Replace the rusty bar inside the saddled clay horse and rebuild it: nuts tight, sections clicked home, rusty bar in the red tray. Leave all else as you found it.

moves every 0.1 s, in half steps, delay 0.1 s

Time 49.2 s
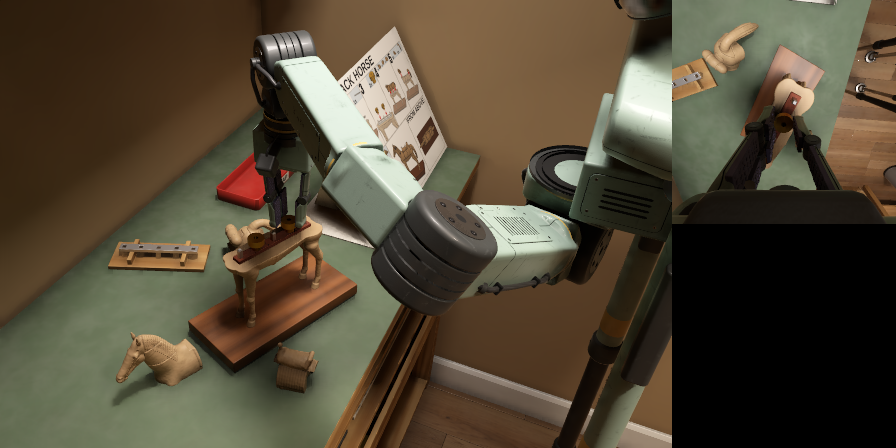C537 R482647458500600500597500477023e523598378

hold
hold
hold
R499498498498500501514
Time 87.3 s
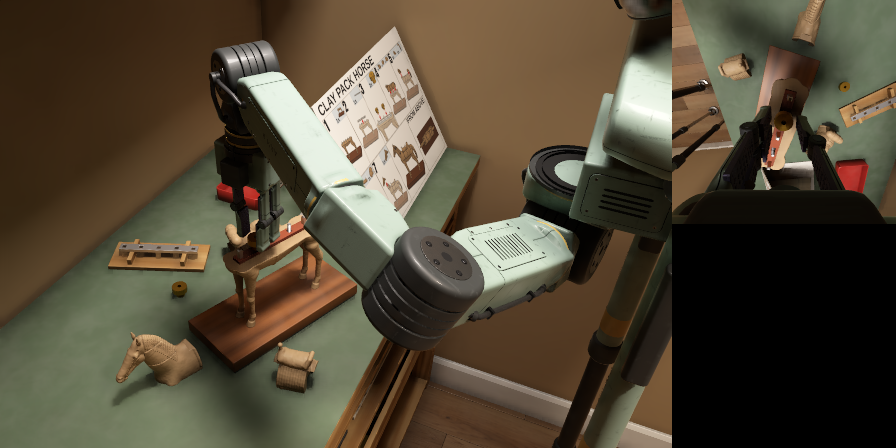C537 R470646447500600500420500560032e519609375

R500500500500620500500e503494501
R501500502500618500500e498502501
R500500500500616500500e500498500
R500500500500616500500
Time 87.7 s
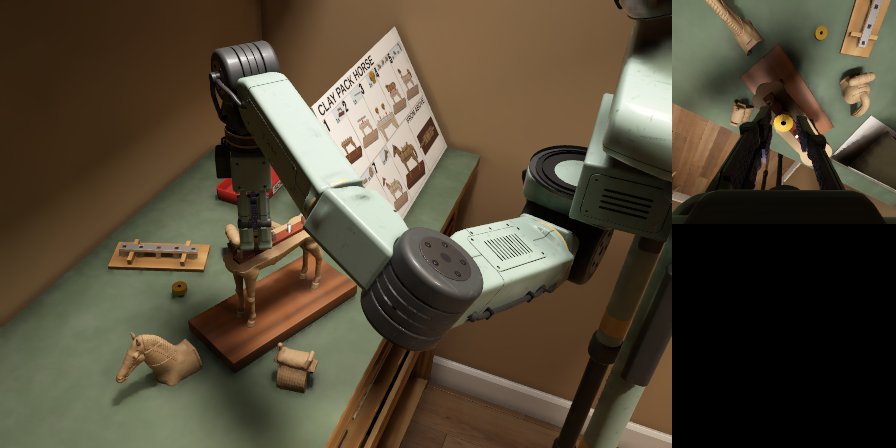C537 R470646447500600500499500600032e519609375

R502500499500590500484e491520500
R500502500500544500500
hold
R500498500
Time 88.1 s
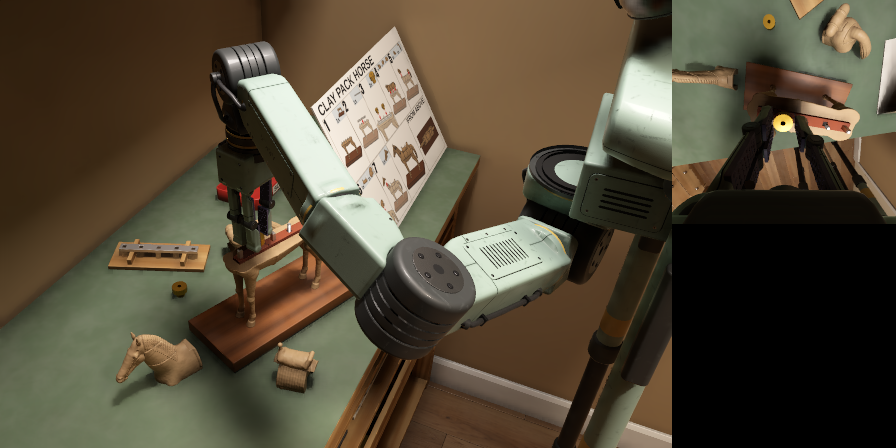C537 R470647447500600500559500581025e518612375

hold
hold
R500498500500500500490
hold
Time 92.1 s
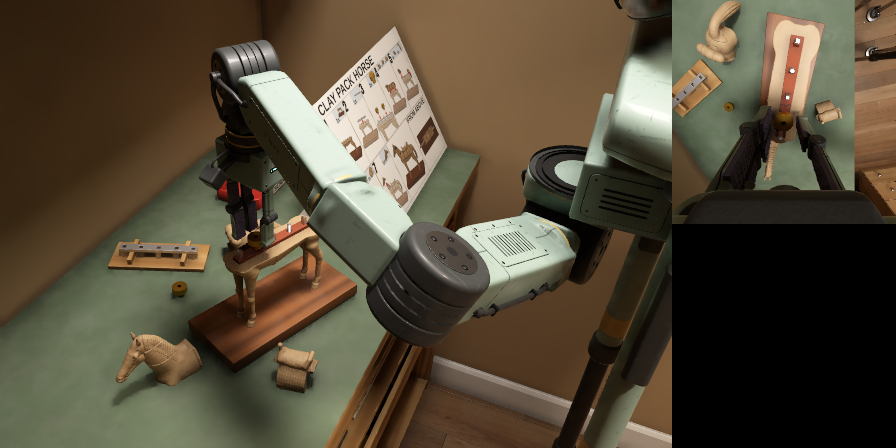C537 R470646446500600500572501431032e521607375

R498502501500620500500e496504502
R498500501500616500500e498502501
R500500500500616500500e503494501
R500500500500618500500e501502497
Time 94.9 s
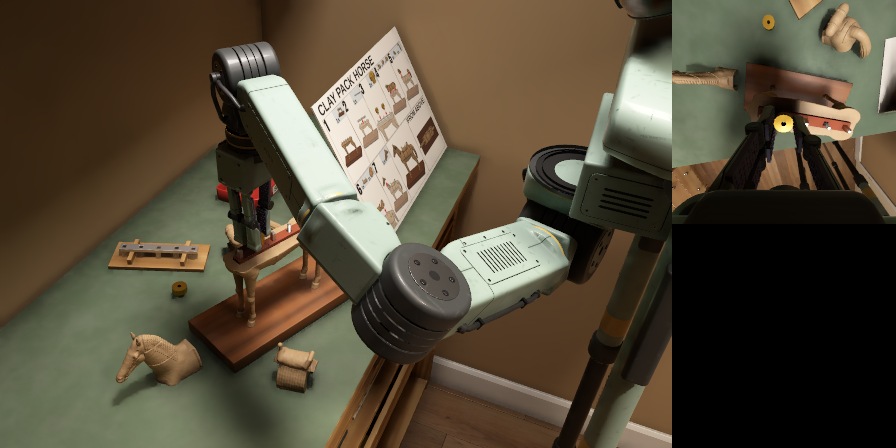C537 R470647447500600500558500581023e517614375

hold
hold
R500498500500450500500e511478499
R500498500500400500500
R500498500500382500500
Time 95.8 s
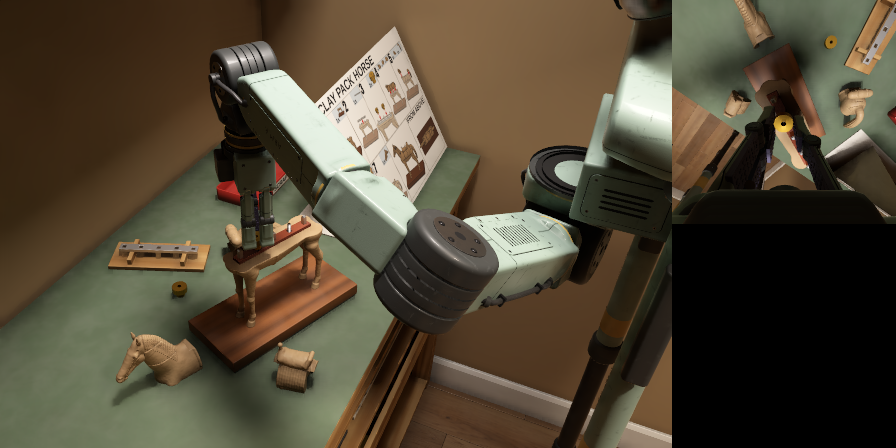C537 R470647447500600500459500591023e523602376

R500498500500382500500e500498500
R500498500500382500500e498502501
R500498500499382498500e501496502
R500498500499382498500e498500501
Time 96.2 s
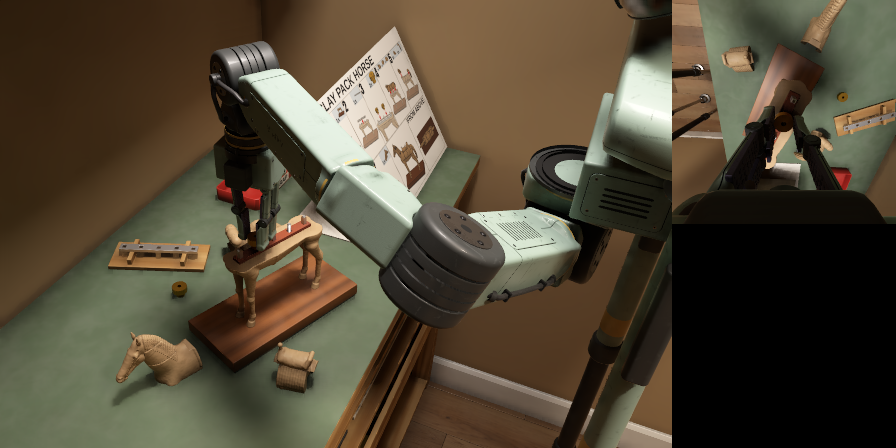C537 R470646446500600500403500525023e524601375

R500498500500384500500e501496502
R500498500500382500500e498502501
R500498500499384498500e498500501
R500498500500384500500e501496502
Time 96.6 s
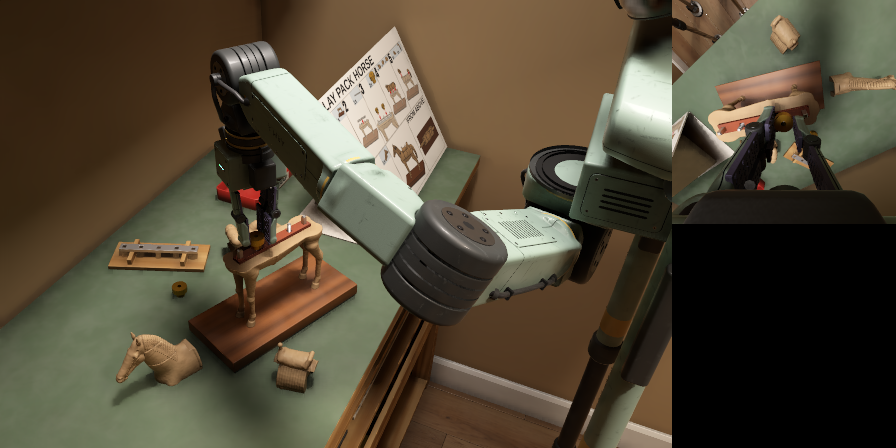C537 R470646446500600500420500440023e524601375

R501498502500382500500e500500500
R501498502500382500500e500500500
R501498502500384500500e497504499
R501498502500382500500e497504499
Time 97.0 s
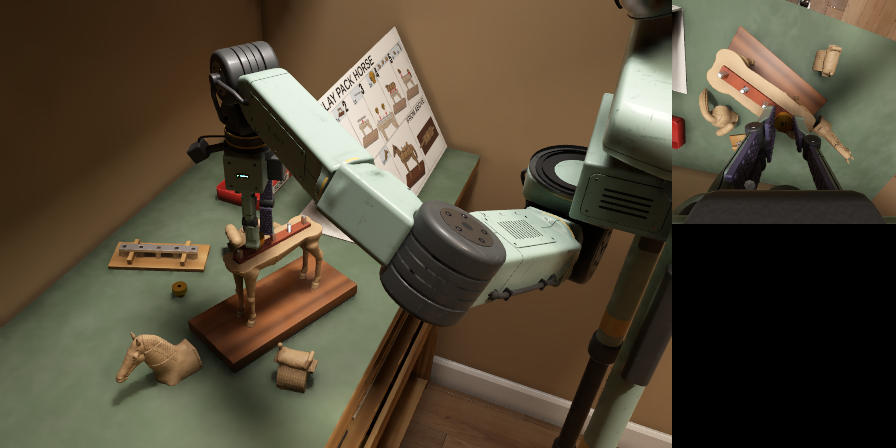C537 R470646446500600500497500400023e524601376

R501498502500384500500e501496502
R501498502500380500500e502500499
R501498502500382500500e503496501
R501498502499380498500e500500500
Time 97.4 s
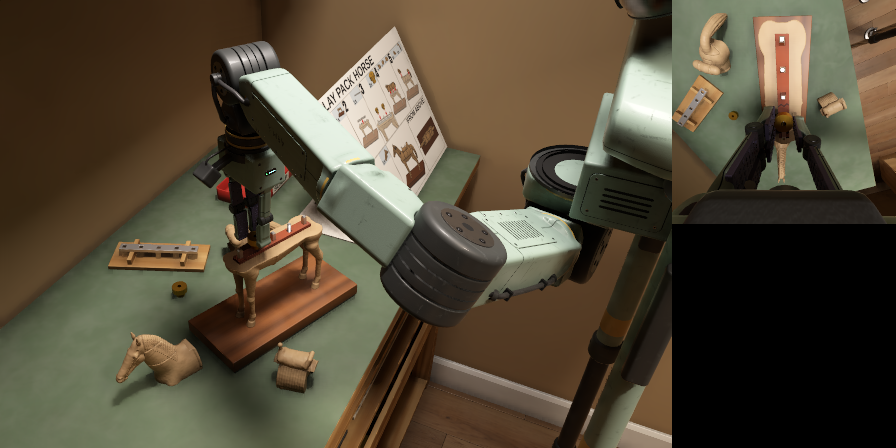C537 R470646446500600500576501434023e524601375

R501498502499390498515e502490504
R500498500500430500509
R500498500500478500500
hold
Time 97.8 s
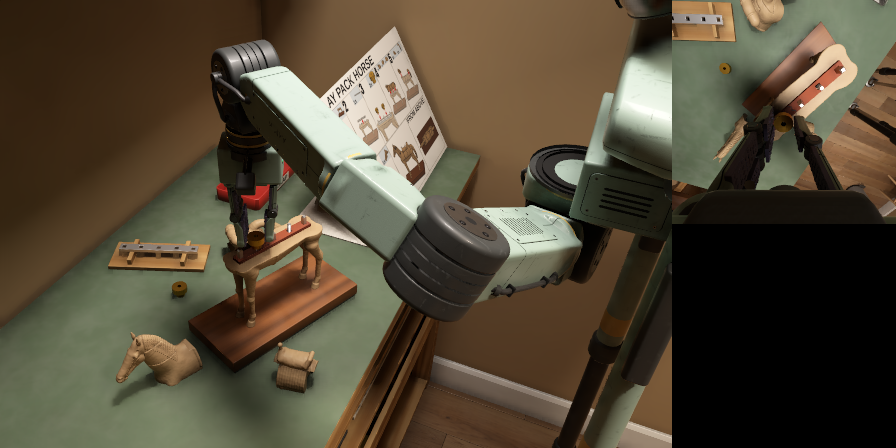C537 R470646447499600500600501503028e525599376

R500500500499508498500
R500500500500550500500
R500502500500594500500
R500502500500614500500
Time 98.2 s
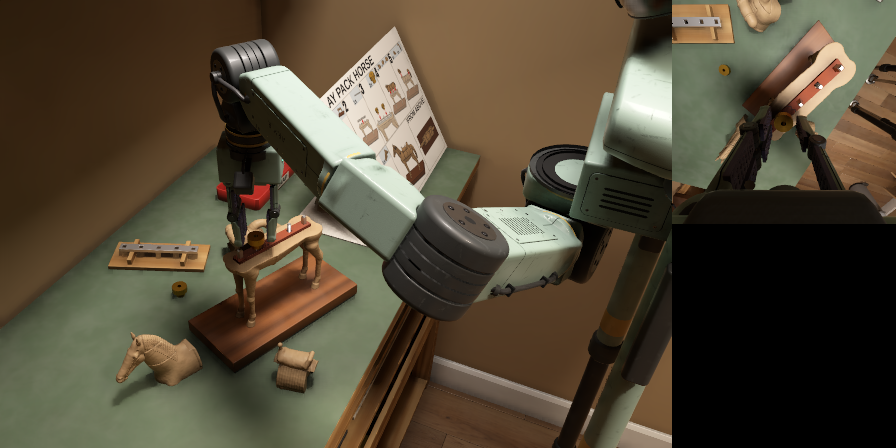C537 R470646447500600500599500489032e524600376

R500500500500618500500e475548499
R499500498500618500500e487526500
R499502498500618500500e494512501
R500500500500616500500e504496498
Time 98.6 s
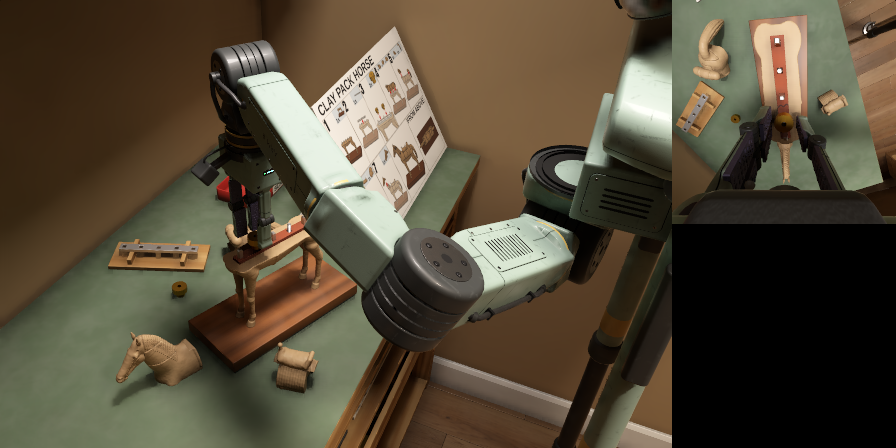C537 R470646447500600500554500416032e520609375

R501500502500620500500
R500500500500618500500e500498500
R498500501500618500500e503492501
R500500500501618502500e504492500
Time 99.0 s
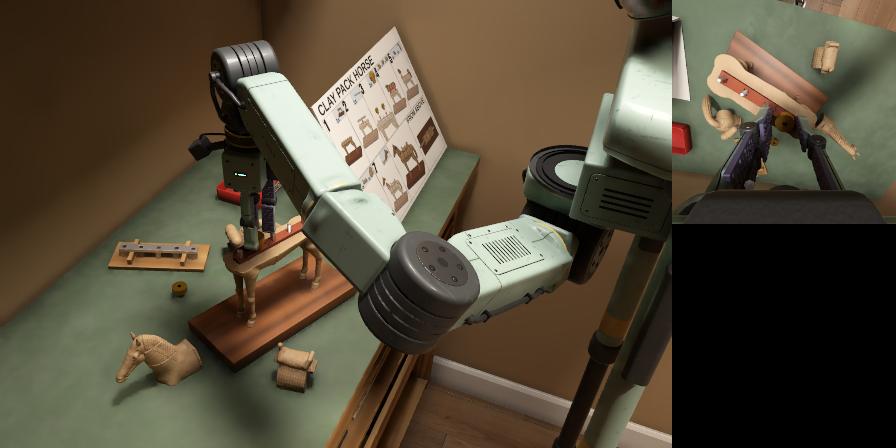C537 R470646447500600500468500405032e519609375

R500500500502616499500e499506498
R500500500500616500500e496504502
R498500501500618500500e496504502
R500500500500620500500e500500500
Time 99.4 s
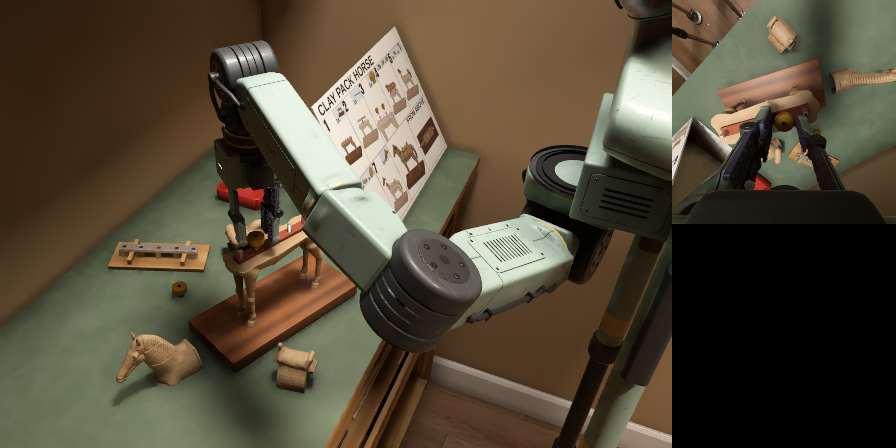C537 R470646447500600500406500465032e519609375

R500500500502616499500e504494498
R500500500500616500500e502498499
R500500500501620502500e500500500
R501500502500618500500e499506498
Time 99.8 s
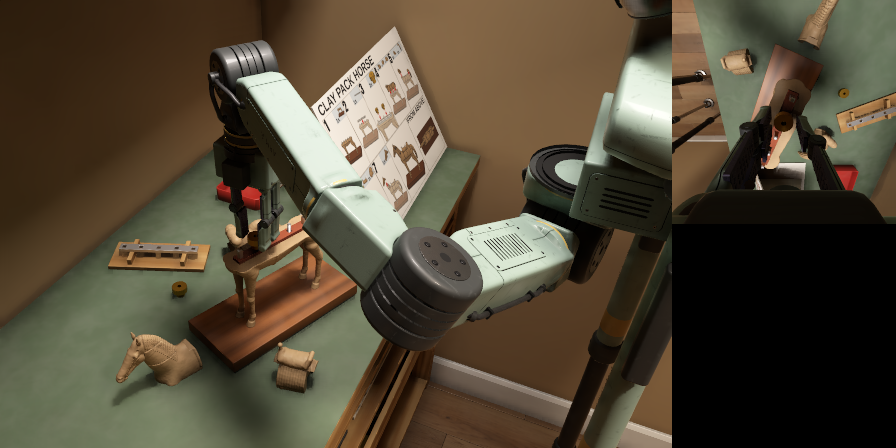C537 R470646447500600500414500552032e519609375

R502500499500618500500e503494501
R500500500500618500500e500502500
R500500500500608500484e502496499
R501502502500566500500e506488499
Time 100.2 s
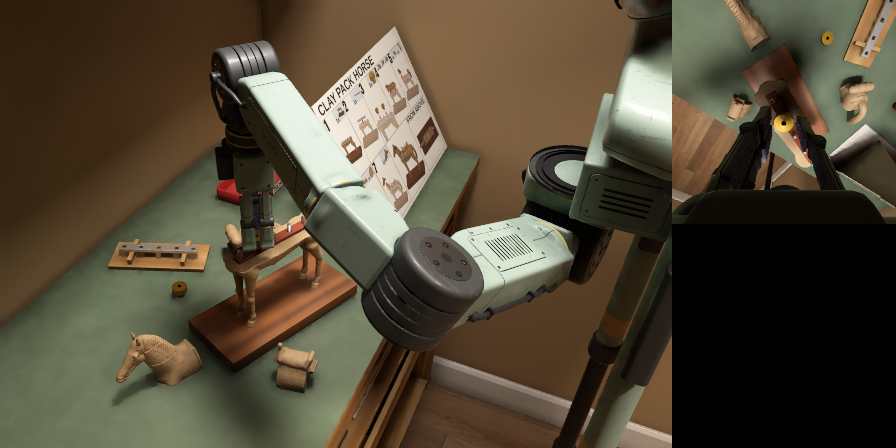C537 R470646447500600500488500599032e519609375

R500500500500524500500
hold
hold
hold
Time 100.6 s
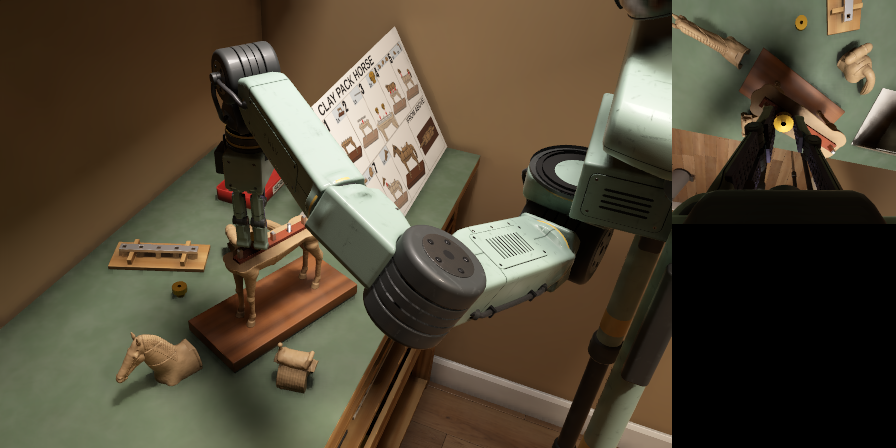C537 R470646447500600500518500598023e520608375

R501500502500500500490
hold
R500500500500492500500
R500500500500450500500
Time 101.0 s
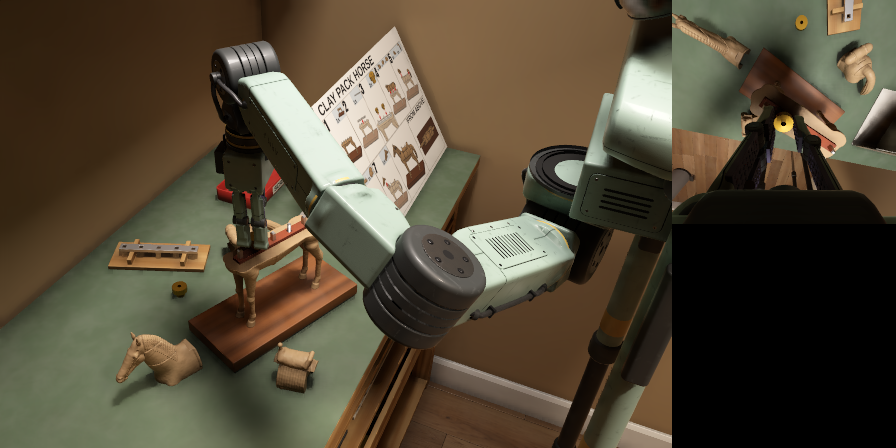C537 R470646447500600500518500598023e520608375

R500500500500404500500
R500500500500386500500e523452507
R500500500500384500500e513472505
R500500500500384500500e500500500
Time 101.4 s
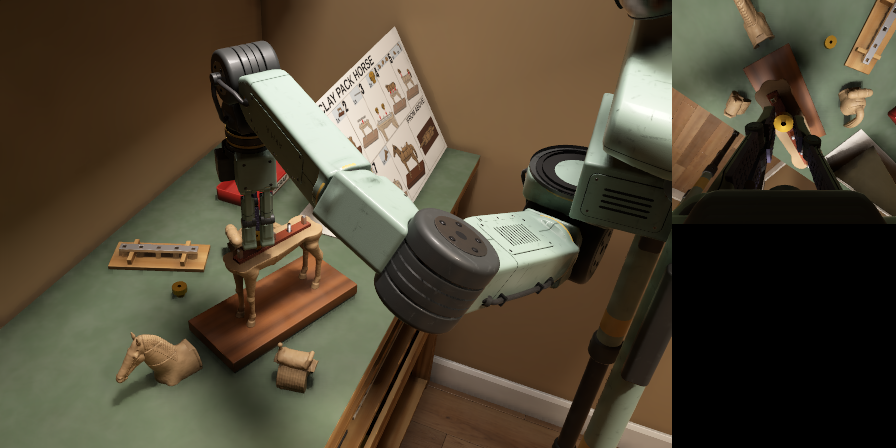C537 R470646447500600500459500591023e523601376

R500498500500382500500e498502501
R500498500500382500500e498502501
R500498500500380500500e503496501
R500498500500380500500e500500500
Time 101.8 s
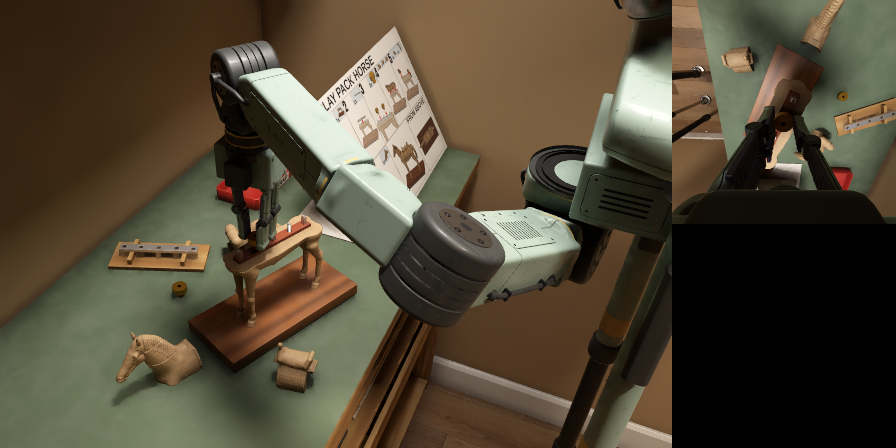C537 R470646447500600500404500526023e524601376

R502498499500384500500e500498500
R502498499500384500500e500498500
R502498499500382500500e498500501
R502498499499382498500e500494504
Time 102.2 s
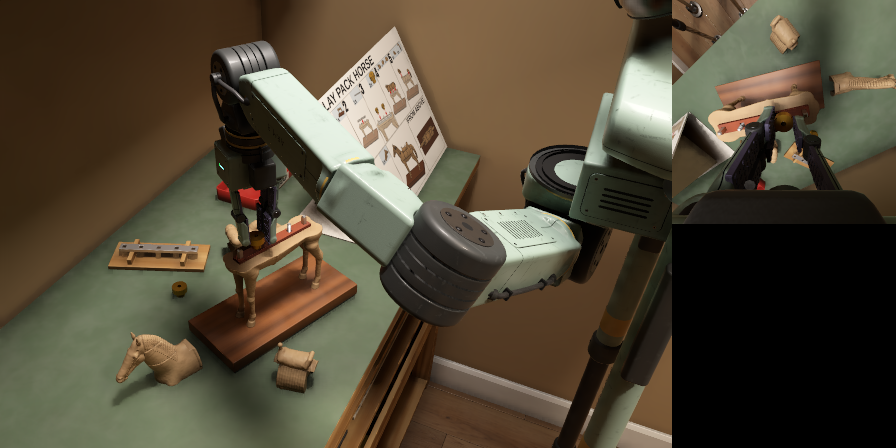C537 R470646446499600500420500440023e524601375

R503498501499380498500e499498503
R503498501500380500500e497506499
R503498501500382500500e500502500
R503498501500384500500e498502501
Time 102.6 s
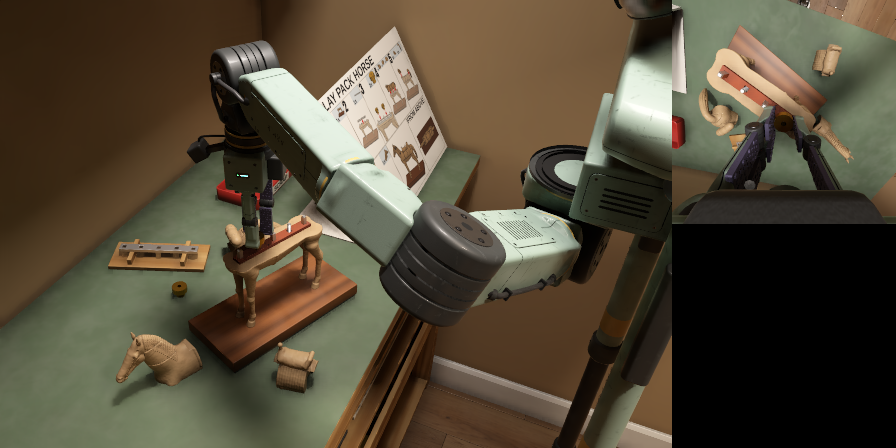C537 R470646446500600500497500400023e524601375

R503498501500384500500e503496501
R501498502500382500500e498500501
R501498502500384500500e498500501
R501500502500384500500e501496502
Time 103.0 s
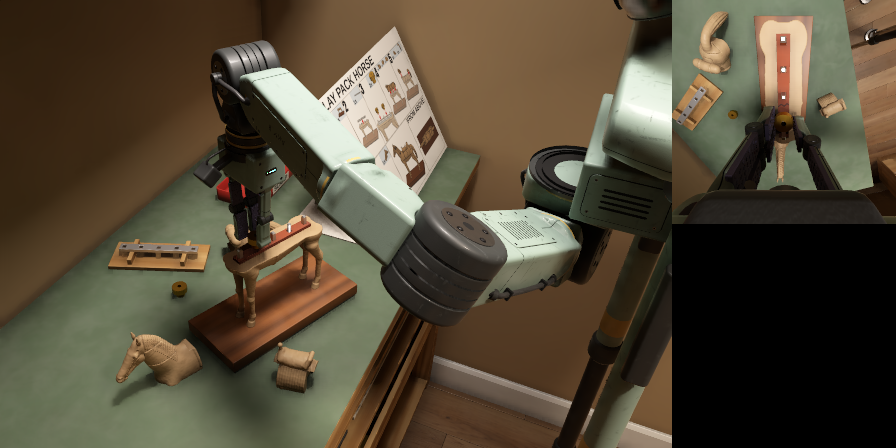C537 R470646446499600500576500436023e524601375

R501500502500390500500
R501498502502432499500
R500496500502476499500
hold
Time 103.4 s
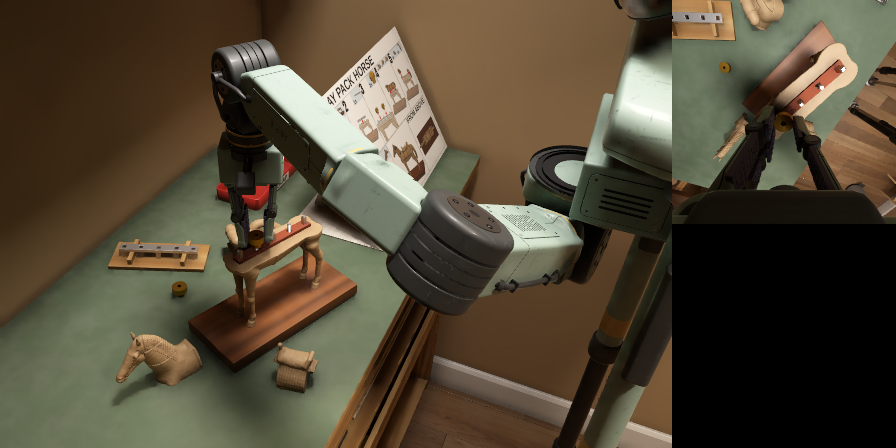C537 R470646447500600500600500503023e525598376

R501496502
hold
hold
hold
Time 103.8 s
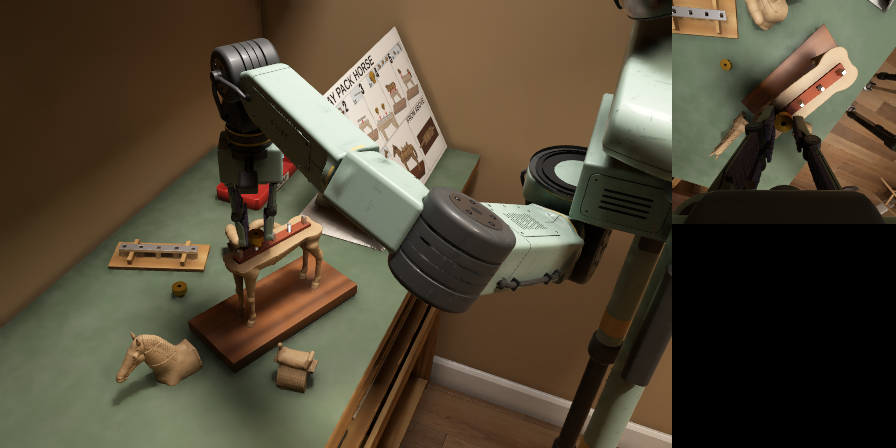C537 R470646447500600500600500505023e526597376

R500484500500504500500e490514498
R501470497500508500500e490514498
R498470486500516500500
R492474469500524500500
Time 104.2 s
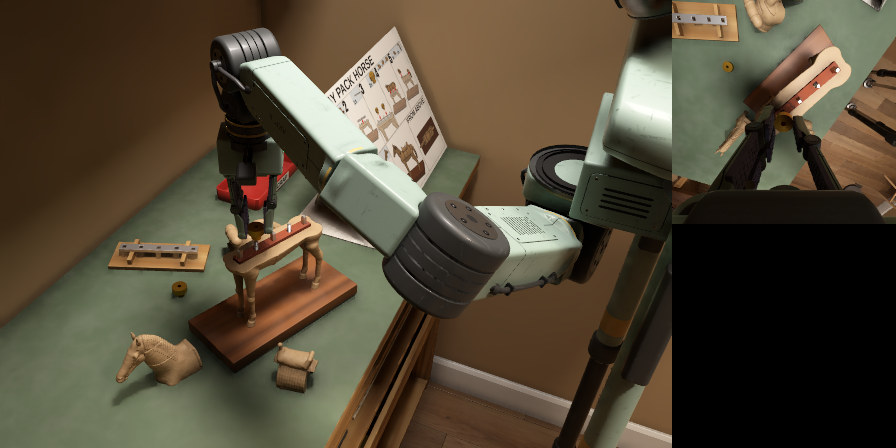C537 R470641446500600500600500501023e524599376

R485490445500530500500
R482510424500532500500
R481532414500532500500
R481548414500530500500
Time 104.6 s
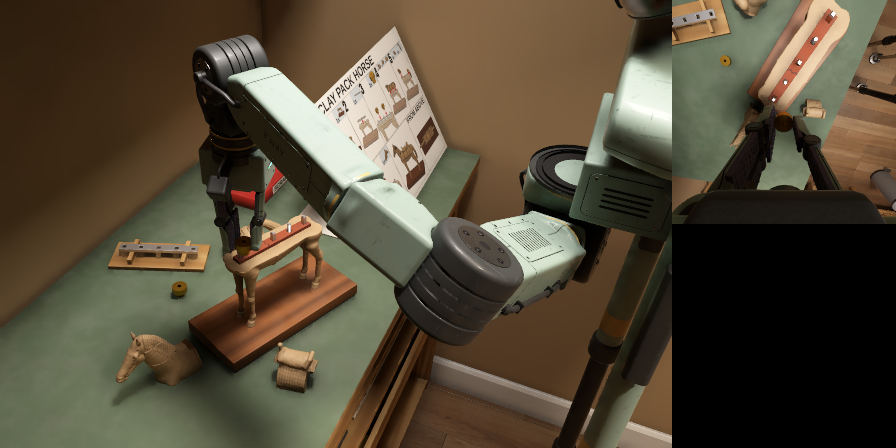C537 R467641433500600501598501478023e527603371

R481564418498528501500
R483572426498524501500e525542468
R484582433498524501500e524544471
R486588442500524500500
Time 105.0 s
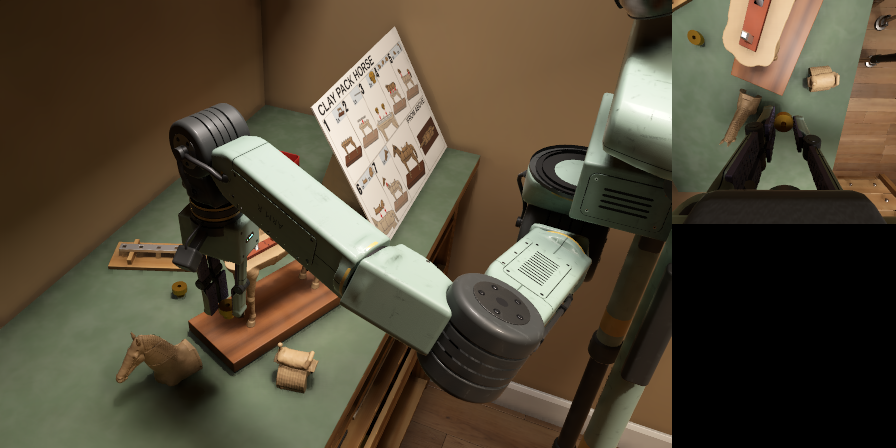C537 R462656415500600500591500458023e533613363

R490594456500522500500
R494598468498522501500
R495590480498518501500
R498574490501514502500
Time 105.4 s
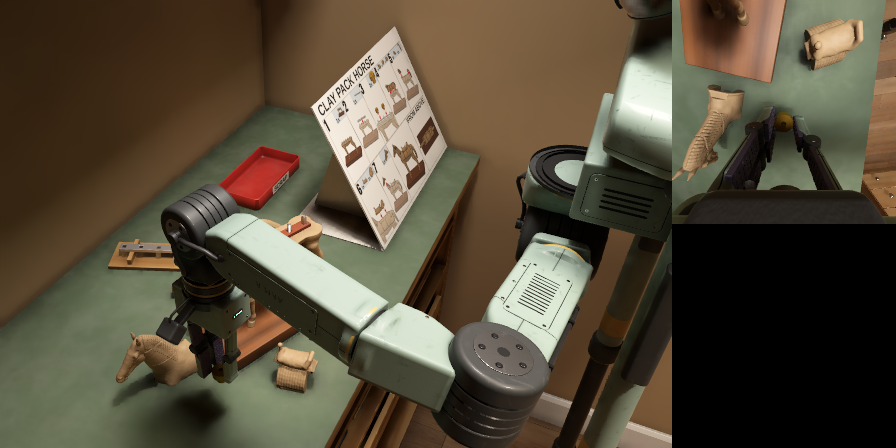C537 R460677406500600500582500443023e536625358

R500552496501508502500
R500530500
R500512500
R500504500
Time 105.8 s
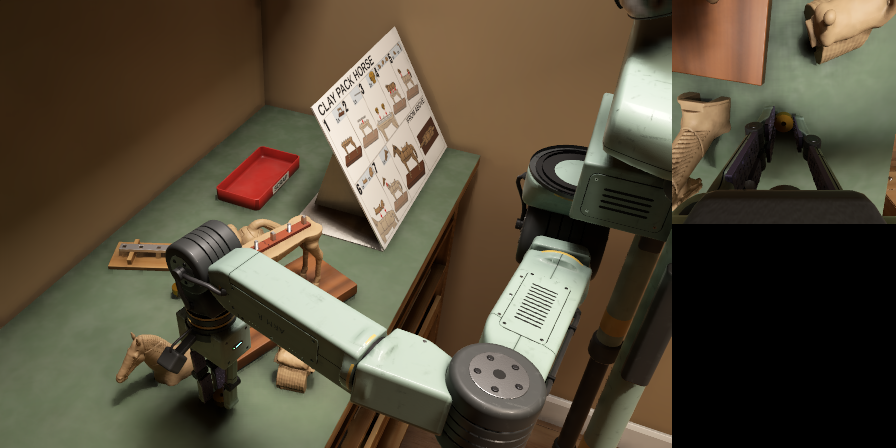C537 R460687406500600500580500439023e536631357

hold
hold
R500500500500500500514
R500498500500500500511
hold
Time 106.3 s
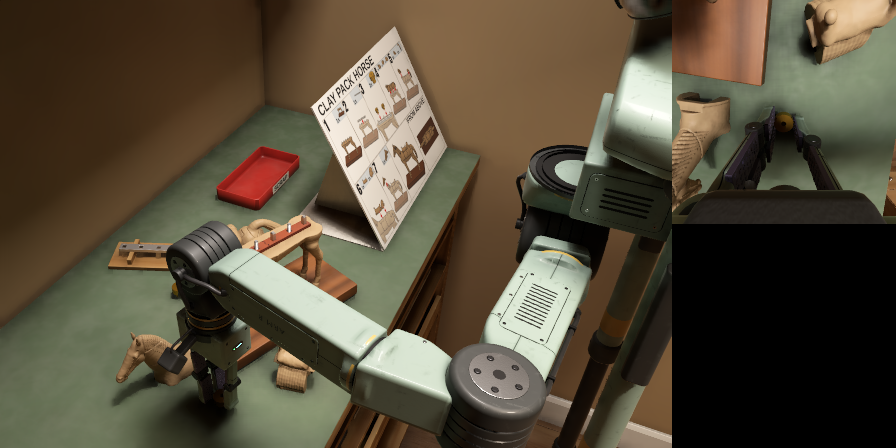C537 R460687406500600500580501440024e536631357

hold
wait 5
R500502500
hold
hold
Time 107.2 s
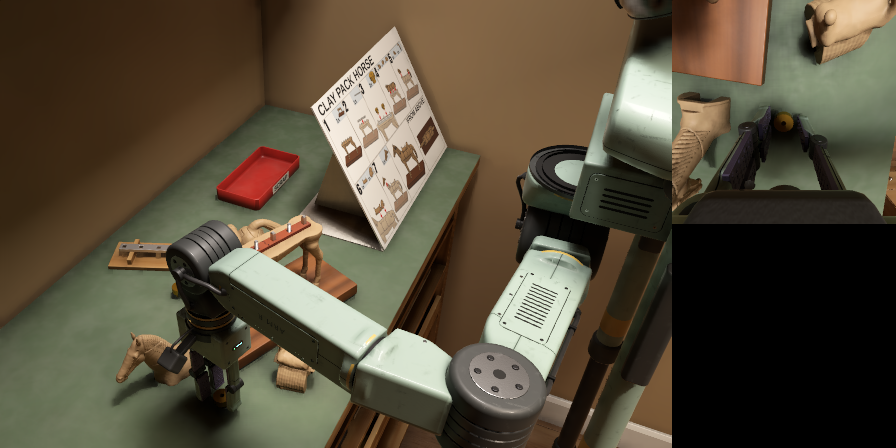C537 R460687406500600500580501440034e536631357

hold
R500474500500512500500
R501442502500528500500
R503416507500550500500
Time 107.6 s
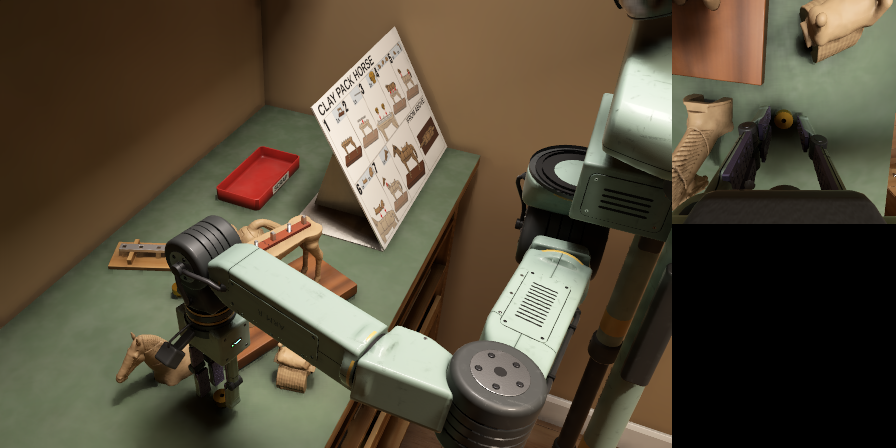C537 R460683405500600500575500434034e536630357

R505404515500570500500
R508400527500582500500e494438516
R511404537500590500500e492438519
R515410550499598498500e490436525
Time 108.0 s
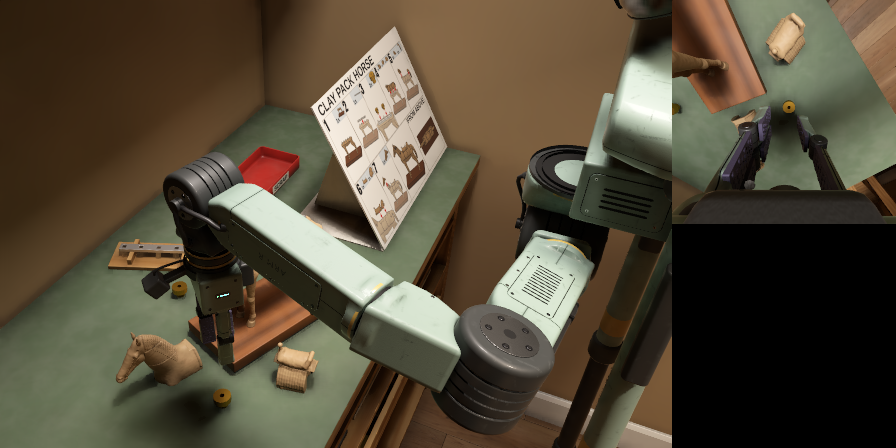C537 R462662410499600500531500405034e536620359

R519424559499600498500e484448527
R521436568500602500500e476472525
R523450571502602499500
R523462571502602499500e474480525
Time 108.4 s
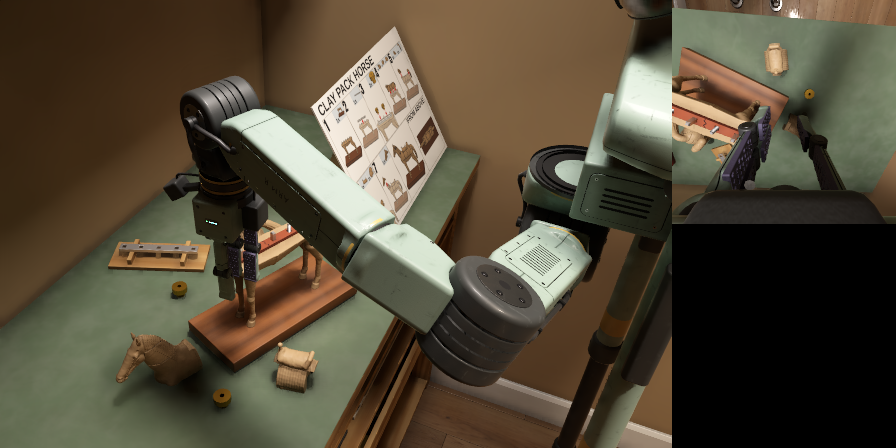C537 R466646423499600500456500410034e532609365

R523472573500602500500e475478527
R523482573500602500500e465498528
R521492568502600499500e464506526
R517500560502600499500e469504523
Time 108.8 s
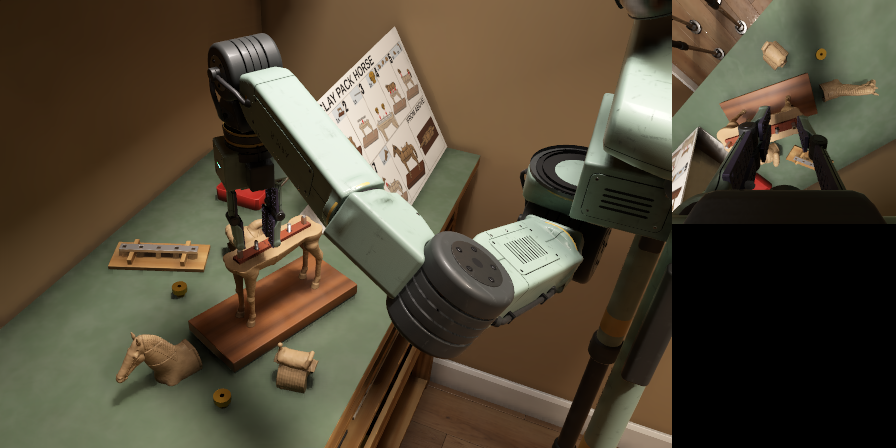C537 R471640439500600500406500467034e526607371

R519504555500600500500e476492525
R516512543500600500500e477506517
R511516532502596499500e487502510
R506516522502582499500e492502506
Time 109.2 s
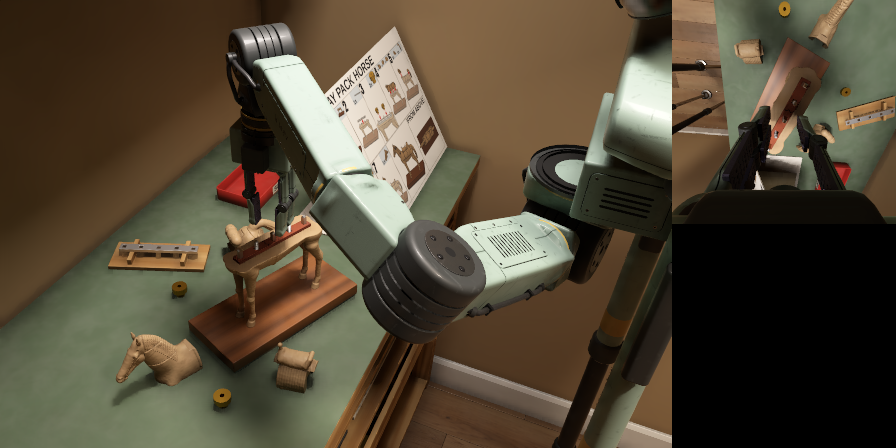C537 R475642450500600500409500542034e520607376

R502512508500558500500
R501508502500532500500
hold
R500498500500502500500
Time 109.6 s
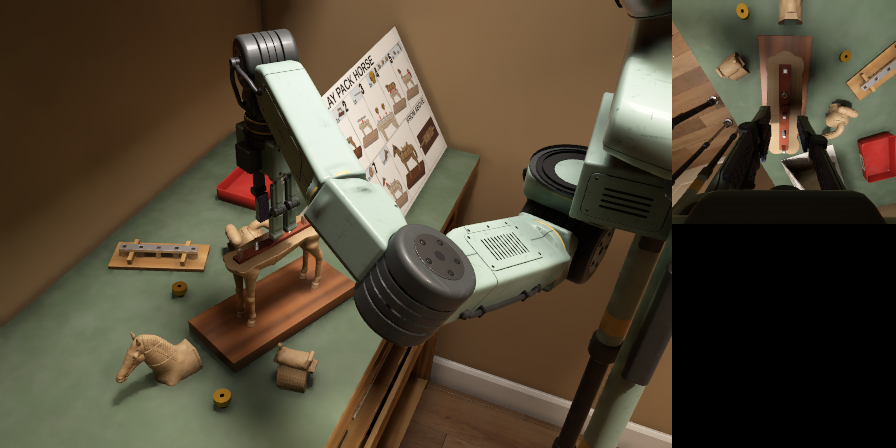C537 R476644452500600500430500572034e518609376

hold
hold
hold
R500522500500500500495
R500540500500500500493
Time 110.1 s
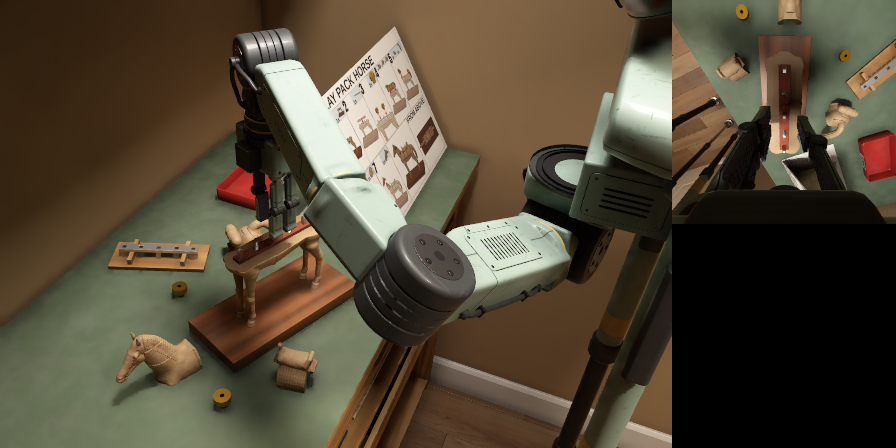C537 R476644452500600500431500572034e518609377

R500538500
R498524501
R500512500
R500504500
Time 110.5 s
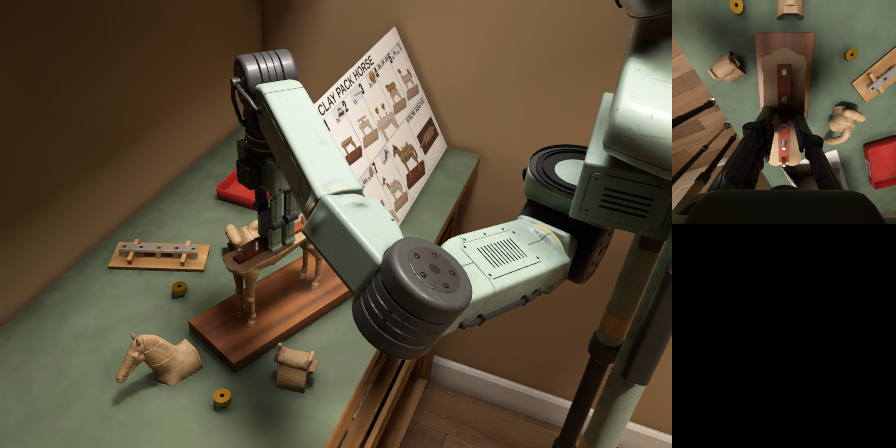C537 R476651452500600500431500572027e517613375

hold
R500500500500500500482
hold
hold
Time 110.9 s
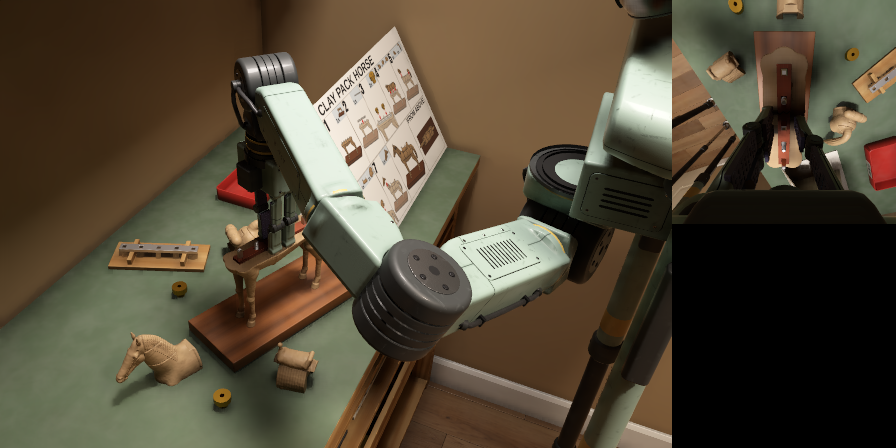C537 R476652452500600500431500572026e517613375

hold
hold
hold
hold
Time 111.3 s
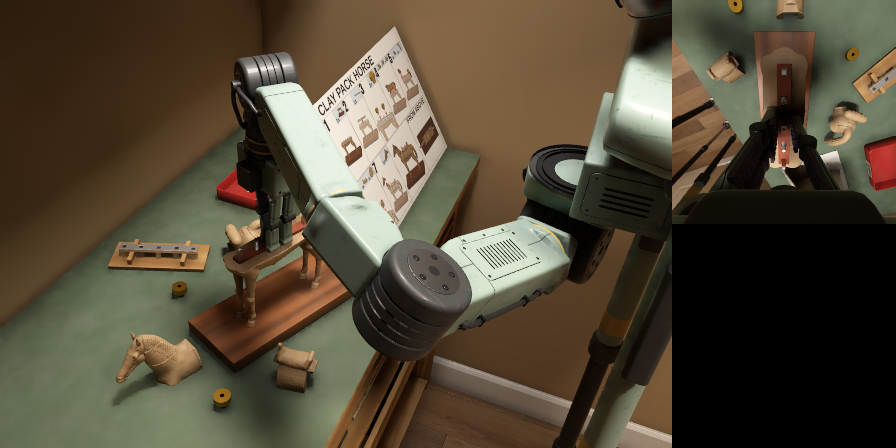C537 R476652452500600500431500572016e517613375

hold
hold
hold
R500484500
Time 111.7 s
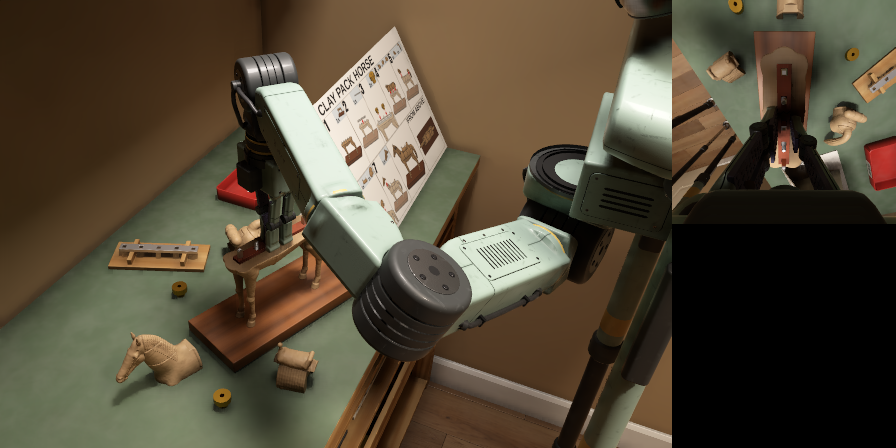C537 R476652452500600500431500572015e517613375

R500468500
R498460505500496500500
R495460513500494500500
R485470534500492500500
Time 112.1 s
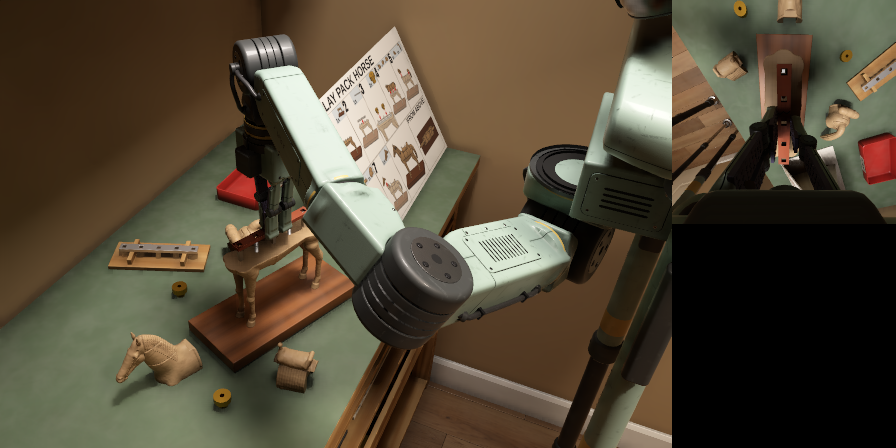C537 R475645453500600500429500571015e517610376

R477482555500488500500
R471500578500488500500
R467514593501488502500
R468524597501490502500
